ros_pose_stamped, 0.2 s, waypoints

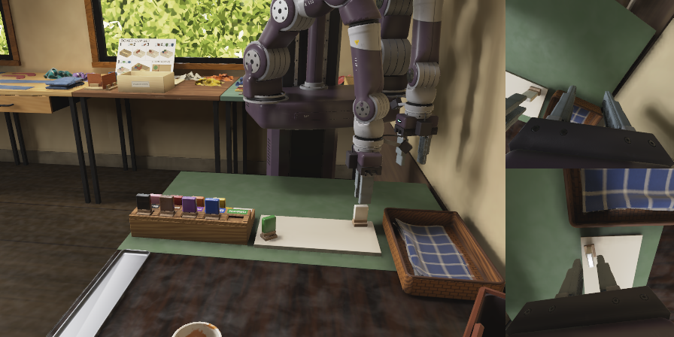R 353 -11 91, 1 1 -100, 98 -19 1, 28. L 276 161 146, 0 0 -100, 5 100 0, 50. Base. Camera 1214 -479 525, -91 20 -36, 21 98 0
right_pose: {position: {x: 0.3526, y: -0.0115, z: 0.0905}, orientation: {x: 0.773, y: 0.635, z: 0.005, w: 0.000}}
right_gripper: {position: 0.0282}
left_pose: {position: {x: 0.2762, y: 0.1611, z: 0.1461}, orientation: {x: -0.025, y: -1.000, z: -0.001, w: 0.002}}
left_gripper: {position: 0.0500}
base: {forward: 0.0000, left: 0.0000, turn_left: 0.000}

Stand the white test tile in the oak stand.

right_pose: {position: {x: 0.3531, y: -0.0130, z: 0.0817}, orientation: {x: 0.774, y: 0.633, z: 0.004, w: 0.001}}
left_pose: {position: {x: 0.2761, y: 0.1605, z: 0.1463}, orientation: {x: -0.028, y: -1.000, z: 0.000, w: 0.000}}
base: {forward: 0.0010, left: -0.0004, turn_left: 0.000}
